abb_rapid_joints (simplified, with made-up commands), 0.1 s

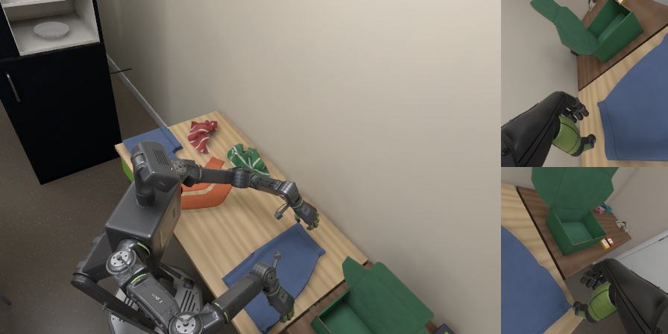R joints 106 34 -102 93 -108 76 -106, 570 -146 991, -9 2 -100, 98 -20 -9, 37, tips 15 21 124, 21 73 125, 4 73 125, -13 73 122, -27 75 109. L joints 65 32 -39 88 38 -89 4, 624 244 996, 11 29 -95, -94 35 0, 36, tips 15 -21 124, 21 -72 125, 4 -73 125, -13 -73 122, -27 -75 109. Torso joints 383. Base. Camera 411 -680 2217, -5 69 -72, 97 21 14
T_ROB_R: MoveAbsJ [105.6,33.9,-101.9,93.4,-108.2,75.9,-105.8], v10, fine, tool0;
T_ROB_R: g_MoveTo 36.9;
T_ROB_R: Set_thumb [15.3,20.7,124.1];
T_ROB_R: Set_index [20.9,72.5,125.3];
T_ROB_R: Set_middle [3.9,72.5,125.3];
T_ROB_R: Set_ring [-12.8,73.3,121.6];
T_ROB_R: Set_little [-27.4,75.2,109.0];
T_ROB_L: MoveAbsJ [64.5,32.0,-39.0,87.5,38.2,-88.9,3.6], v10, fine, tool0;
T_ROB_L: g_MoveTo 36.4;
T_ROB_L: Set_thumb [14.9,-21.1,124.0];
T_ROB_L: Set_index [20.9,-72.4,125.4];
T_ROB_L: Set_middle [4.3,-72.5,125.1];
T_ROB_L: Set_ring [-12.6,-72.8,121.8];
T_ROB_L: Set_little [-27.4,-75.4,108.8];
Set_torso [382.9];
Set_base [0.0,0.0,0.0];

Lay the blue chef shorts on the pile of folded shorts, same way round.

T_ROB_R: MoveAbsJ [105.6,34.0,-101.9,93.4,-108.2,75.9,-105.8], v10, fine, tool0;
T_ROB_R: g_MoveTo 37.3;
T_ROB_R: Set_thumb [15.2,20.0,124.2];
T_ROB_R: Set_index [21.0,72.8,125.0];
T_ROB_R: Set_middle [3.9,73.4,124.9];
T_ROB_R: Set_little [-27.1,74.5,109.2];
T_ROB_L: MoveAbsJ [64.6,31.9,-39.0,87.5,38.1,-88.9,3.6], v10, fine, tool0;
T_ROB_L: g_MoveTo 36.5;
T_ROB_L: Set_thumb [14.8,-21.2,124.0];
T_ROB_L: Set_index [20.9,-72.6,125.3];
T_ROB_L: Set_middle [3.9,-72.7,124.7];
T_ROB_L: Set_ring [-12.7,-73.1,121.5];
T_ROB_L: Set_little [-27.6,-74.6,109.1];
Set_base [0.0,-1.1,0.1];
